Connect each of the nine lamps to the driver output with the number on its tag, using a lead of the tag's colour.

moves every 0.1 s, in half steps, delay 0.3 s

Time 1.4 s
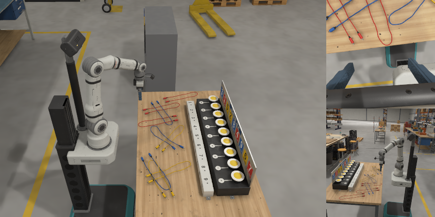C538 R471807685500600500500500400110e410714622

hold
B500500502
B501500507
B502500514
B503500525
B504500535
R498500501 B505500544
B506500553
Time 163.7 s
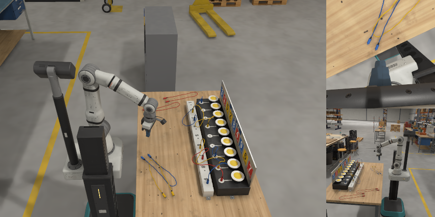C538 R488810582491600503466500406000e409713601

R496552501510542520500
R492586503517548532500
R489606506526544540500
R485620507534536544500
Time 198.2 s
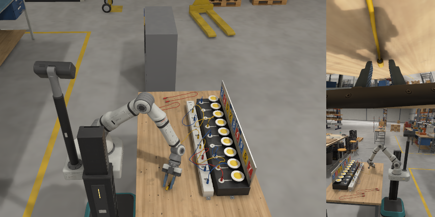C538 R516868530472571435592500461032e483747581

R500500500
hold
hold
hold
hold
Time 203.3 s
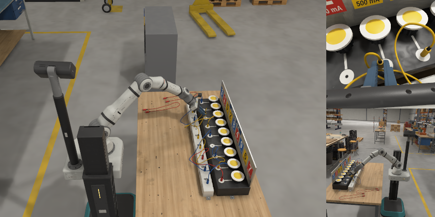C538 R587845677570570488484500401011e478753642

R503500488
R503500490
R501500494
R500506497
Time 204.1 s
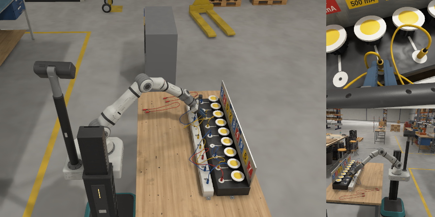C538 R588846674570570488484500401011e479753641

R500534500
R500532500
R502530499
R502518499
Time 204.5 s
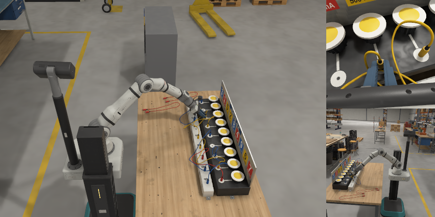C538 R588848674572569488484500401011e480754642

R502506499
R502500499
R502496499
hold
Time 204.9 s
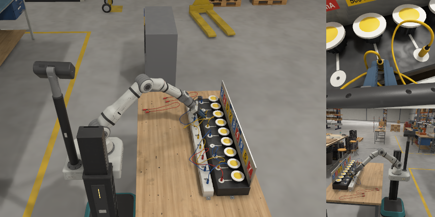C538 R588848674571569488484500401011e480754641

hold
R502494499500500500510
R500494500500500500507
hold
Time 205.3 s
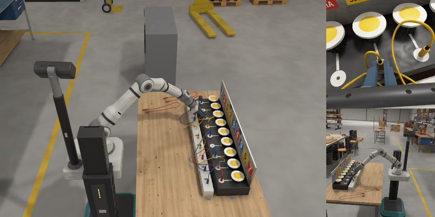C538 R588848674570571489484500401011e480754641

R500500500
R498500501499500498514
R491494502
R482484503
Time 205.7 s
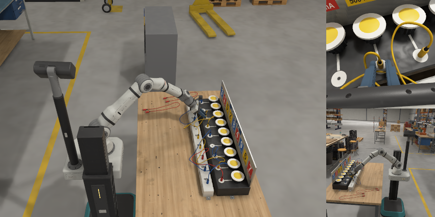C538 R588847674570571489484500401018e480754641

R474468505
R465454507501500502500
R450438511501500504500
R436428519503498510500
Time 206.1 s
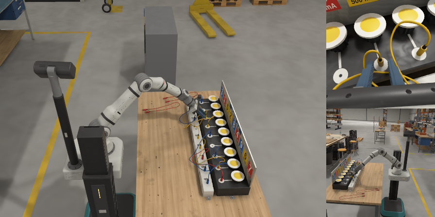C538 R586845674570570488484500401032e478752641

R418434531504496525500
R402450540505492539500
R388468551505488549500
R378482559506488554500
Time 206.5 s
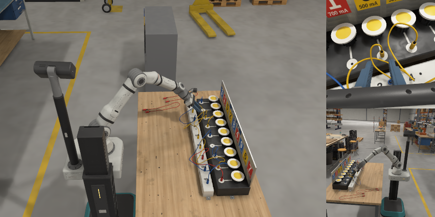C538 R572831678564576490485500401032e467740638

R374496562506488556500
R372506563504488558500
R372514563502486559500
R374522562501486560500
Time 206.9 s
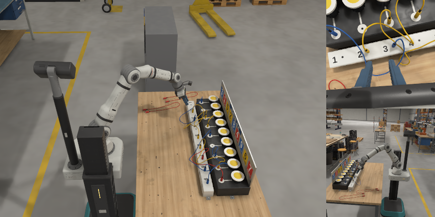C538 R551826688539592497492500400032e460735637

R376532563499486561500
R378538561498488560500
R380544560497488558500
R382550556497488558500
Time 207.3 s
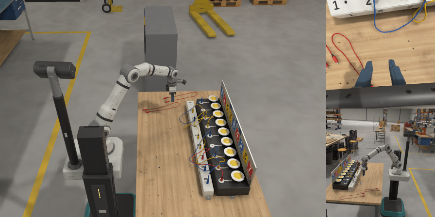C538 R525829700500600500502500400032e459736642

R389560553494488558500
R398568548493488556500
R412572540494488550500
R429570529495490542500
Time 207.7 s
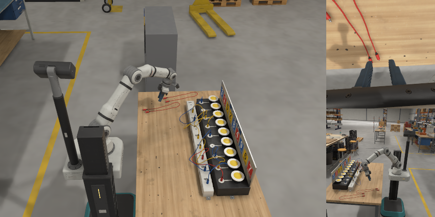C538 R498839714456590495512500401032e464749655

R451564515495494529500
R469554509498498517500
R484532502
hold
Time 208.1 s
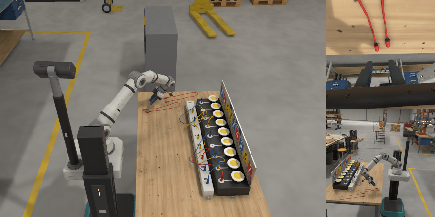C538 R483854720433573487519500402032e468765666

R500500500500500500500
hold
hold
R492514499500500500492
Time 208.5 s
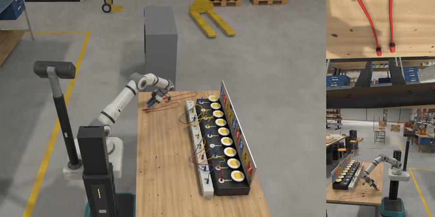C538 R481858720431571487519500402032e469767667

R483526498
R479534499
R482530499
R483526498
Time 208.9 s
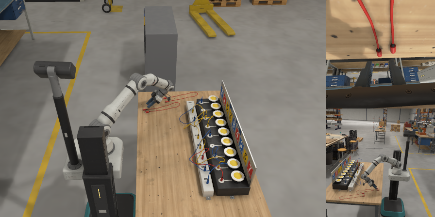C538 R479860720431571486519500402027e469768668

R484522499
R487518500
R492514499
R496508498
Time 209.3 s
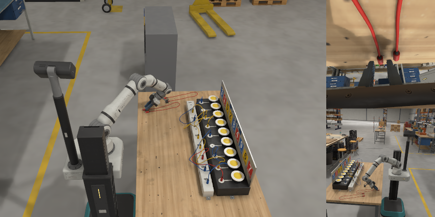C538 R475866720431571486519500402024e468769670

hold
R500500500500498500476
hold
hold
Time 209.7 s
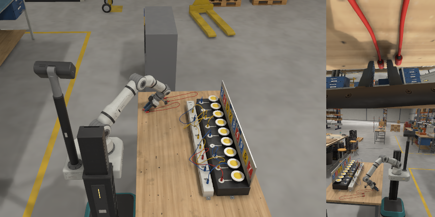C538 R474868720431571486519500402024e468770670

hold
hold
hold
hold
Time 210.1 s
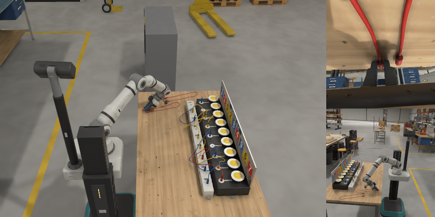C538 R474868720431571486520500402012e468770670

hold
R507470492500500497500
R516438485501502489500
R532420470505502471500
R548422458509502453500
R564428445512502440500
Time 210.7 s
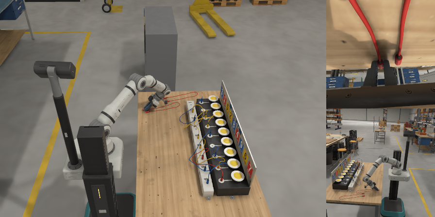C538 R475864719432572486520500402012e466765668

R575434437513504435500
R585442430511506433500
R594450425509508433500
R601456422507508434500
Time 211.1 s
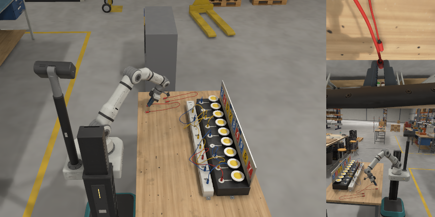C538 R484851712455589492518500402012e459747657

R608462417507510437500
R611468414506510440500
R612474413504512444500
R612482413502514448500
